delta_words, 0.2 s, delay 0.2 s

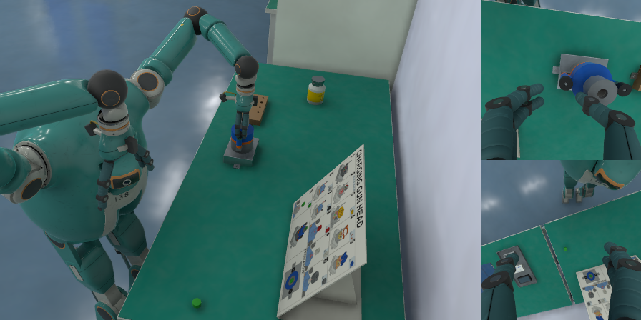R -232 672 719, 0 100 0, 47 0 88, 126, tips 0 -75 146, 12 74 147, -12 74 147. L 36 901 1251, -2 100 0, 16 0 99, 48, tips 0 31 145, 12 -34 146, -12 -34 146. Base. Camera 1067, 2 64 77, 100 -3 0

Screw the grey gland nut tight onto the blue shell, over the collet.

R right 0 L left 30 away 18 tipaway 0 open 5t500505500i500500500m500500500 B500500500
